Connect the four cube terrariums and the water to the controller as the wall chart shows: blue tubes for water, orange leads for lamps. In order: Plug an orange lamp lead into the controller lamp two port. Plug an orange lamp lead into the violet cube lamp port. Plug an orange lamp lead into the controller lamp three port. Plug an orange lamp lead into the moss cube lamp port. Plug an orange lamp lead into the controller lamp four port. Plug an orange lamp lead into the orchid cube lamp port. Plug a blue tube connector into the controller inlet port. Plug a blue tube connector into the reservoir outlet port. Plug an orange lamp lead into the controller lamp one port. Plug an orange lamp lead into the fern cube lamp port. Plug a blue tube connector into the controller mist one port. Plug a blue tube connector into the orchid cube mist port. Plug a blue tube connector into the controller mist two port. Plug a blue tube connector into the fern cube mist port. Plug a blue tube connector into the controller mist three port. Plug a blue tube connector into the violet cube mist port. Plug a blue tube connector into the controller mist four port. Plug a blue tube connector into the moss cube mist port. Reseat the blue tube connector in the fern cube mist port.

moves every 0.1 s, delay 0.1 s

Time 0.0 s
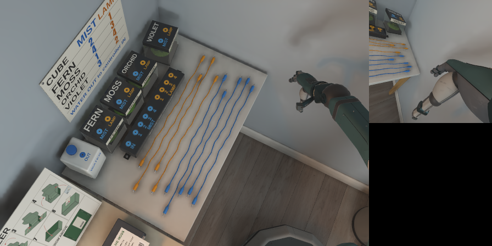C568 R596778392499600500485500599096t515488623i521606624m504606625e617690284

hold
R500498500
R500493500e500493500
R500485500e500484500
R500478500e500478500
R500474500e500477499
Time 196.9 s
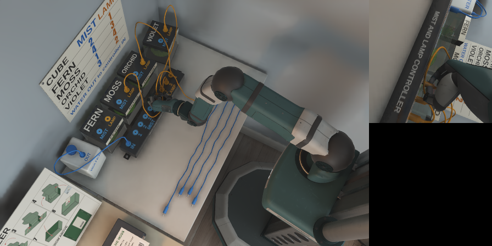C568 R467828416469541586405490471001t516534606i518556609m506545563e527720370

R500510501
hold
R501507500
hold
hold
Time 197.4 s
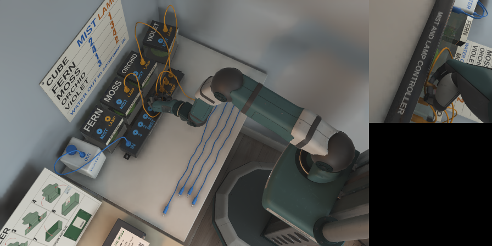C568 R467830416469541586405490471001t515535606i519556608m506545563e527721371

hold
R500507501497501499500
R500508501494501498500
R500509501493502497500
R501510501493502497500
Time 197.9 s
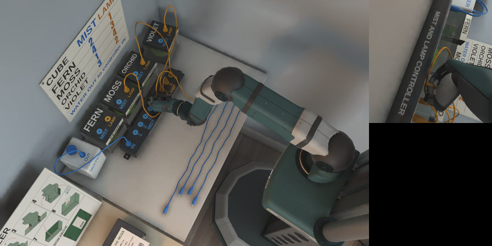C568 R467830416471546584404490473001t514535606i519556608m506545563e527720371

hold
hold
hold
R500501500499500499500t506516491i503484489m500499501
R500495500t505507497i501495495m500499505
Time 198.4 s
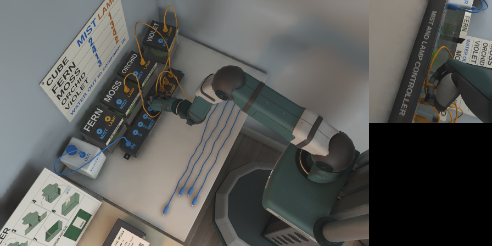C568 R467831416473550582404490474001t513535606i518556608m506545563e527718371

R500494500t503496501i499508499m500498510
Rt502492500i498512499m500500508
Rt501492500i498513500m500500507
Rt501492501i499507501m500500502
Rt501497500i500502500m500500502
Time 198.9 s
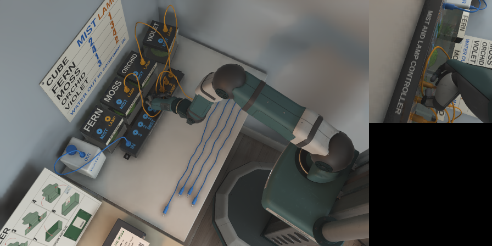C568 R467829416473551582404490474013t517527606i517568607m506544573e527716370

Rt500499500
Ri500499500
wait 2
R504494490500499500500t500502500i500499500
R508487478500497500500t501504499i501496499m500500498
R512480468500496500500t500501499i500498499m499500500
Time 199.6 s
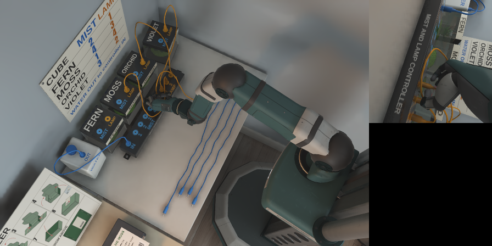C568 R468827413472551581404490473014t517526606i517568608m506544574e527715370

R515475463500495500500t500504499i500496499m500500498
R518473462500495500500t500499501i500501501m500500501
R523472467500496500500
R530473484498501500500
R536476504497506499500m500500501
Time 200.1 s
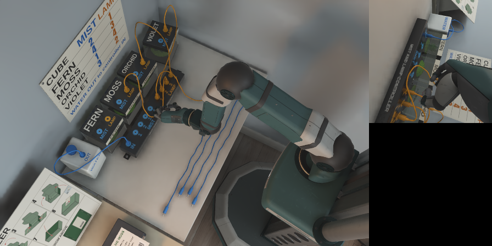C568 R478814395466551579406490467012t517528606i518566608m506544574e528700362

R539481521495509498500
R538484530494512497500
R537486535494513497500
R537489537494513498500
R537495537493514498500
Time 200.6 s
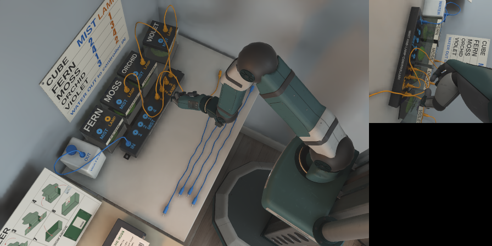C568 R498805407483560579401492485013t517527607i518567608m506544574e540686367

R538501537493514498500
R537509537493514498500
R536516536493514499500
R534521535493513499500
R534523534494513499500
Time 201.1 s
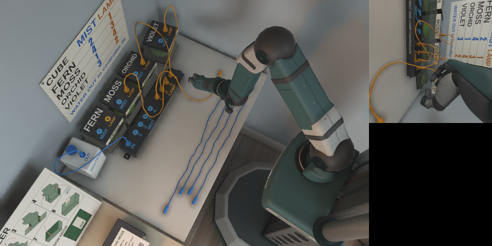C568 R516809426504570572401494511013t517527607i518567608m506544574e551683378

R533526532494512499500
R530530528494511499500
R523533522496508500500
R516534515498506500500
R508528507499503500500
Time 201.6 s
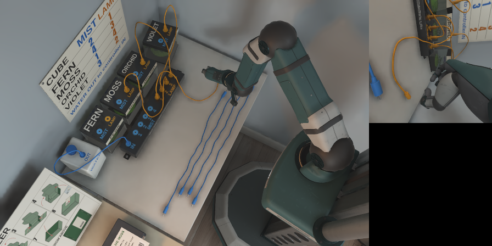C568 R531825440517576563405497530013t517527607i518567608m506544574e557694390

R503520502
R501511500
R500506500
hold
hold
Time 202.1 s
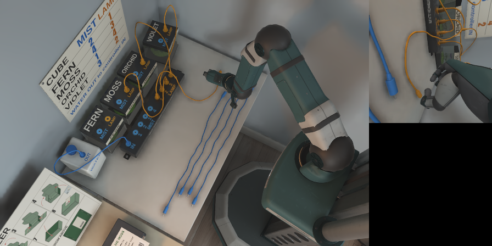C568 R532833441519576562405498531013t517527607i518567608m506544574e556703394

hold
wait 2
R503499482500500502500
R506499467501500504500
R506499471501500504500
R503500485
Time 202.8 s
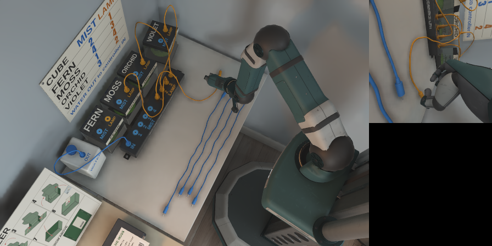C568 R533833434516577562405495531013t517527607i518567608m506544574e555703393

R501500495
hold
hold
hold
hold
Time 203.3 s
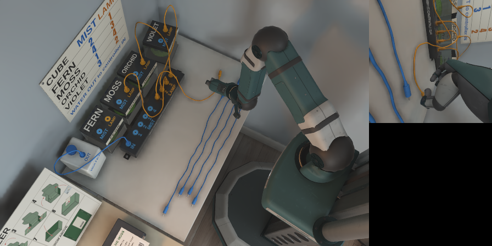C568 R534833430515577562405493531013t517527607i518567608m506544574e554703393

R501500507
R502500514501502500500
R503500522500503500500
R504500526500504500500
R504500526500504500500
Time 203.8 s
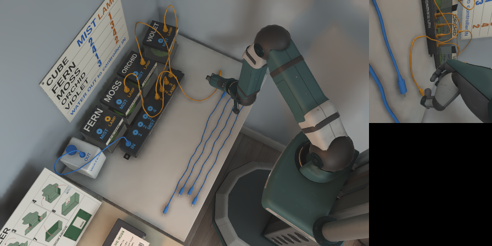C568 R535833437517577562406493534013t517527607i518567608m506544574e556704394

R504500522500503500500
R503499517501502500500
R502499512
R501500507500501500500
hold
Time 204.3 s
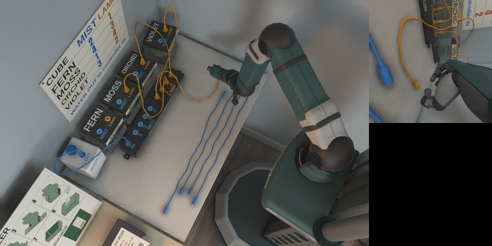C568 R536832447519576562408493538013t517527607i518567608m506544574e559704397

hold
R500500500
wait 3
R501504502
R501509504
R502514505500501500500
R502517504
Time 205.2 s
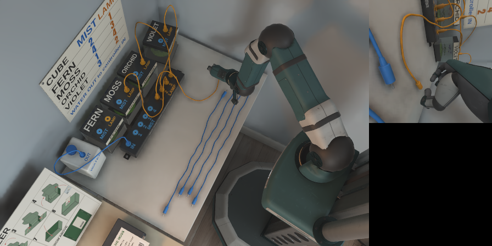C568 R537835448520576562408493539013t517527607i518567608m506544574e559706397

R501517502
R500514501
R500510500
R500507499
R500503500
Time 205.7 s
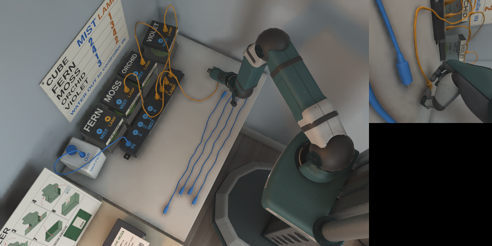C568 R537843449520576561408493539013t517527606i518567608m506544574e559714399

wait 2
Rt501505501i500495500
hold
Rt501504500i500495500
Ri501495500
Rt502502500i501495500
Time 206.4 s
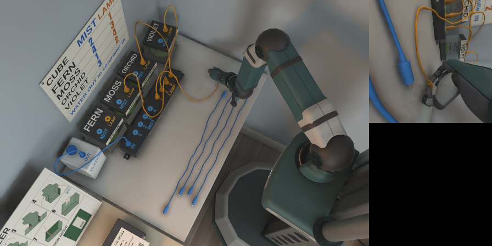C568 R537843449520576561408493539007t516531607i518562608m506544574e559714400

Rt501498500i501494499
Rt501497500i501494499
Rt501502499i500497498
Rt501509497i501494496m500500497
Rt502515493i502490493
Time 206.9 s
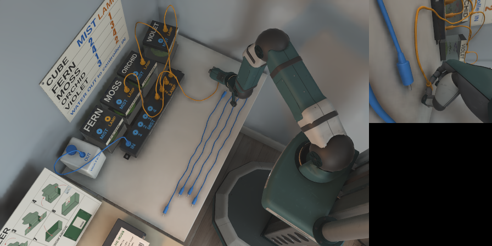C568 R537843449520576561408493539004t517530606i519556608m506544574e559715400

Rt503515493i503488492m500500497
Rt502515492i503485491m500500497
Rm500500497
Rm500500497
Rm500500497
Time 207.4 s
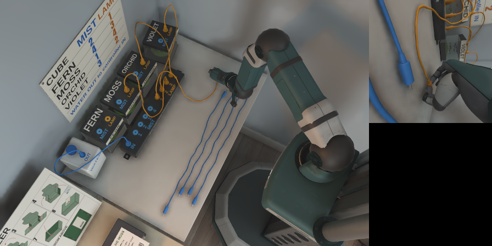C568 R537843449520576561408493539002t517534606i519557608m506544569e559714399

R500494500
R500482499m500500497
R498466497499501502500t502513493i502486491m500500497
R495455491498503505500t501508496i501490494
R491451484496504509500t501506497i501492495m500501497
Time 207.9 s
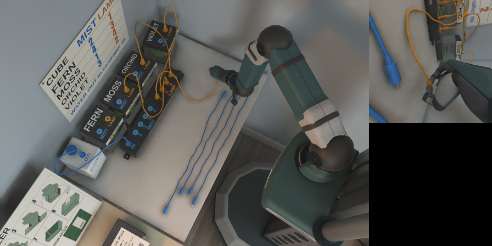C568 R537835448520577561409492540001t517534606i519557608m506544565e560707398

R487453478494506513500t501508496i501490494
R484456474493507515500t501510495i502489493
R484457472492507516500t501512494i502487492
R482459471491506516500t501513493i503486491
R478462470491506516500t501515492i503485490
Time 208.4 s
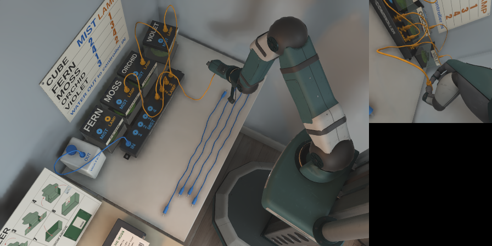C568 R530811436507586550417477550002t518534606i519557608m506545562e560684386

R473468469490504516500t502514492
R467475469489503516500
R462483469489502516500
R459488469489501515500
R458490469488501514500
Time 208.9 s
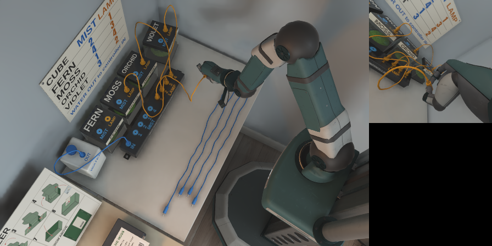C568 R515796419484593534430465562002t517534607i519557609m506545562e559671371

R457489469488501514500
R457489468487501514500
R457490468487501514500
R457491469486501513500
R457491469486501512500
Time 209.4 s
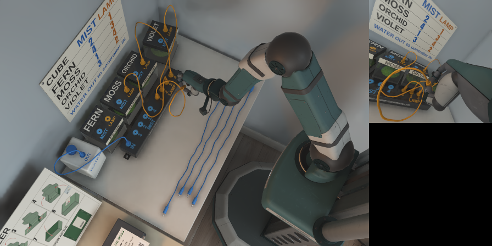C568 R492790402461591513440465572002t517534607i519557609m506545562e553669362

R456492470485501512500
R454493473485502512500
R452497480484503511500
R449502489484505511500
R448507496483506511500
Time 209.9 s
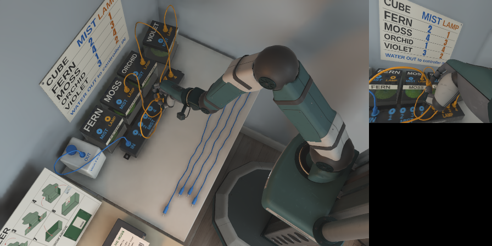C568 R468787387443582490449475582002t518534607i519557609m506545562e545671355

R447509502483507511500
R448510505484507510500
R449513506485507509500
R454518507488505507500
R461523509492504505500
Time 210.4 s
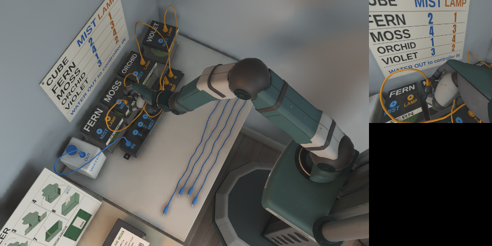C568 R440791386428565475462494592002t518534607i519557609m506545562e532686355

R472523509495502503500
R482519508498501502500
R491513507
R497507505t501513492i503486491
R499503503t500509495i502490494
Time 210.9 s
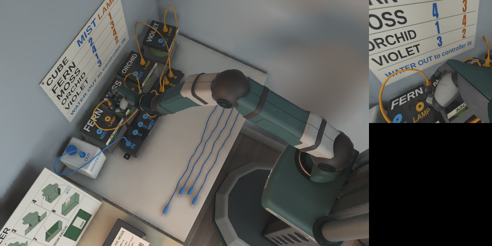C568 R426801389424559472466501594002t518534607i519557609m506545562e525701357

Rt500506496i502493495
hold
hold
Rt500506497
hold
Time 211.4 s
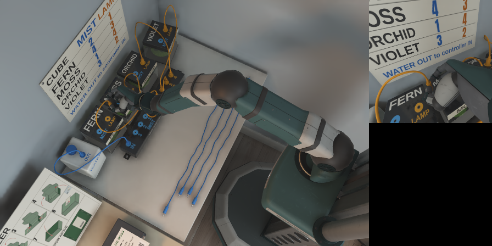C568 R425802390424559472466500594002t517534606i520557608m506545562e525702357

hold
R499500496
R498501493501499501500
R497502489501498502500
R497502487501498502500
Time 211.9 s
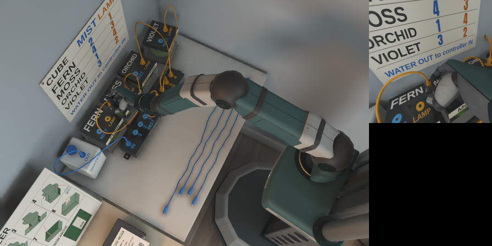C568 R425802388424559472465499594002t517534606i520557608m506545562e524703357

R496502486501498502500
R496502486501498502500
R496503486501498502500
R496503488500498502500
R497505492
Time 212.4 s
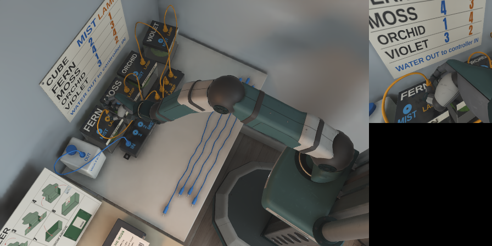C568 R423803381423556470461497592002t517534606i520557608m506545562e523704354

R499506496500499501500
R500506498
R500505499
R500504500
R500504500
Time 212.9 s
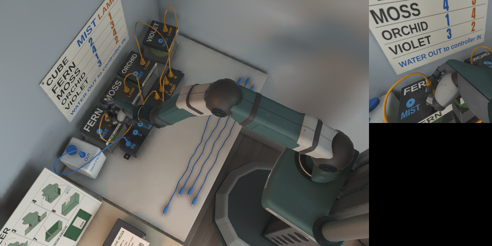C568 R422806379423555469460496592002t517534606i520557608m506545562e521707353

R500504501
R500505501i500492496
Rt501508496i501490495
R500503500t501510495i501489494
Rt501512494i502488493
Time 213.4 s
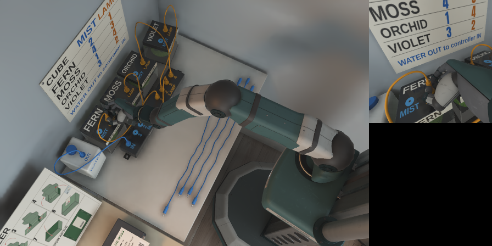C568 R422807379422555469461496592002t518534606i519557608m506545562e521708353

Rt501513493i503486492
Rt501515491i503485490
hold
Rt501516490i503484489
R500504500t501517490i503483489
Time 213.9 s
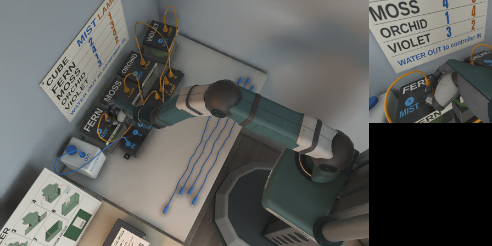C568 R422807379422555469461496592002t518534606i519557608m506545562e521708353

R500506500
R500509500
R500510499
R501510499
R501510499
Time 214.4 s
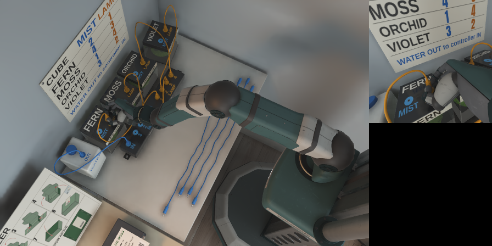C568 R422808379422555469461495592002t520534606i518557608m506545562e521710354

R501509499
R500509499
hold
Rt499518489
hold
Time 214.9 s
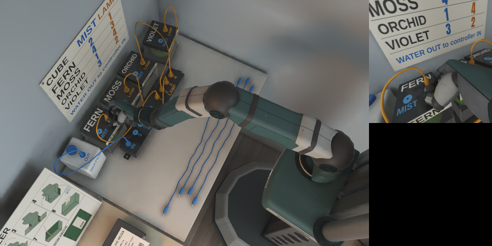C568 R422810379422555469461496592002t520534607i518557608m506545562e520711354

hold
R501501499t499514493i503487492
R501498499t499505498i501495498
Rt500499500i500501500
Rt501496500i500503499
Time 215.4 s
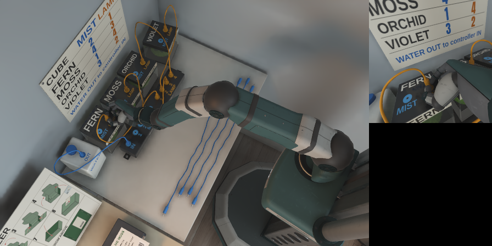C568 R422810379423555469461496592002t519534607i518557608m506545562e521710354

Rt501494500i500505499
Rt499494501i499508499m500499505
Rt498498500i499506500m500499506
Rm500500506
Rm500500506
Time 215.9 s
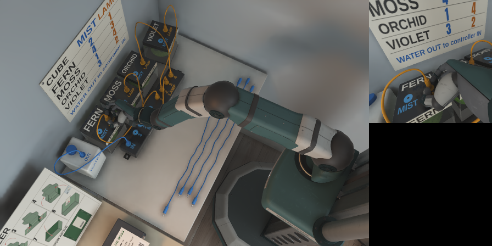C568 R422810379423555469460496592011t519528607i518565607m506544566e521710353

Ri500500501m500500506
R500499500t499500500
R500496500i500499500
R500493500
R500494500m500500501
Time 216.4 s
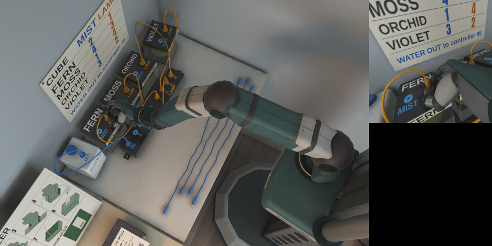C568 R422809379423555469460496592011t518529607i517565608m506544573e521710353

hold
hold
hold
Rt500505500i500495500
hold
Ri500495500
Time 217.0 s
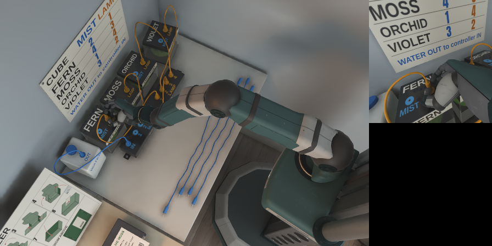C568 R422808379423555469460496592009t517529607i518564608m507544574e521708353

Ri500495500
Rt500501500i500495500
Rt500498500i500495500
Rt500498499i500499499
Rt501506497i501494496m500500498
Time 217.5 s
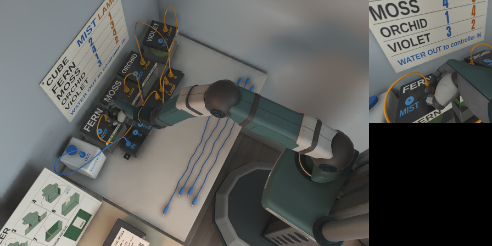C568 R422807379422555469461496592002t517533607i518557608m507544574e521708353

Rt502513493i503488492m500500497
Rt502517491i503484489m500500497
Ri504484489m500500497
Rt502518490i504482488m500500497
Rm500500497
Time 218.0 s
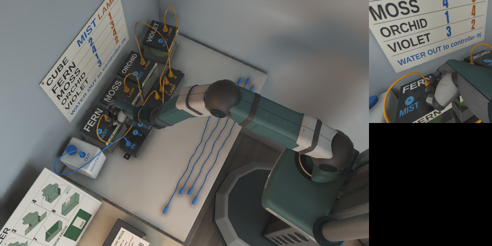C568 R422808379423555469460496592001t518534606i519557608m507544571e521708353

Rm500500497
Rm500500497
hold
Rm500500497
R500502500
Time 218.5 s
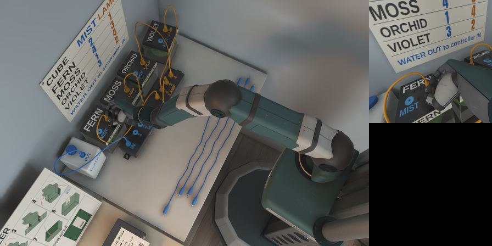C568 R423807379423555469461496592001t518534607i518557608m507544566e521708353

R500504500
R500507500m500501498
R500509500
R500511500
R499511500
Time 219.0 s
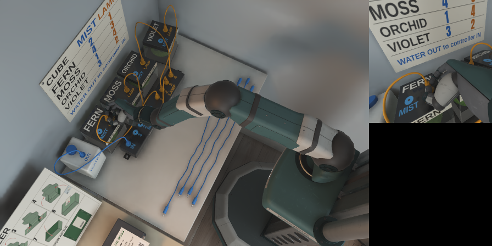C568 R423808379422555469461495592002t519534607i519557608m507545563e521709353

R499511499
R499510499
hold
hold
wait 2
R499502499t500510495i502491495
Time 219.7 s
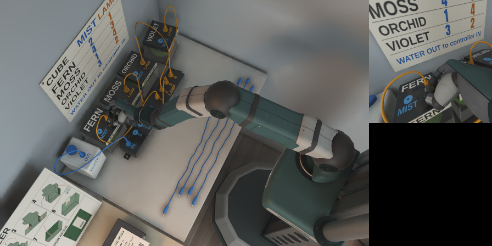C568 R423809379422555469461496592002t519534607i519557607m507545563e521710354

R499496499t500499500i500499500
R499495499t500497500i499502500
Rt500495501i499504500
Rt499491501i498511500m500499503
Rt499493501i499511500m500499507
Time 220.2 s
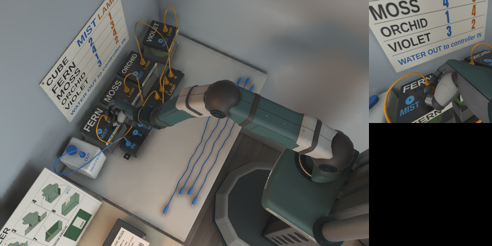C568 R422808378423555469460496592006t519531607i518560607m507545563e521709353

Rt498496500i499507500m500498507
Rt499499499m500499507
Rt499500499m500500505
hold
hold
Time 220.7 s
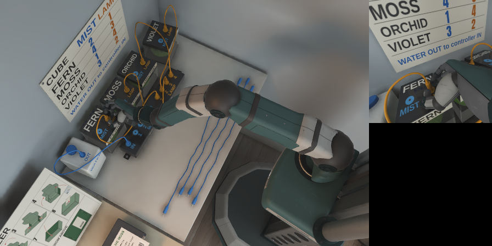C568 R422808379423555469460496592015t517525607i517568607m507543573e521709353

R511493504500501500500t500502499i500499499
R522484509500503500500t500505499i501496499m500500499
R533476512500504500500t500502500i500499500m499500501
R540472513500504500500t500504499i500496499m500500498
R543470508500504500500t500498501i500501501m500500501
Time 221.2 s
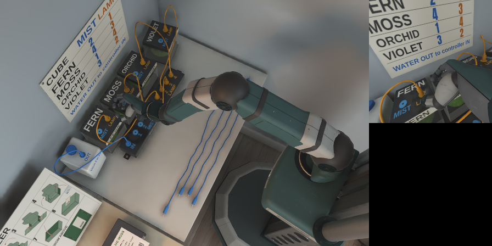C568 R433800383421555472464496593011t517529606i518566607m506543573e525700355

R544471504501503499500t500498500
R546479503507500495500i500501501
R548489505514497491500t500499500
R546499508518495488500
R543504511519494486500
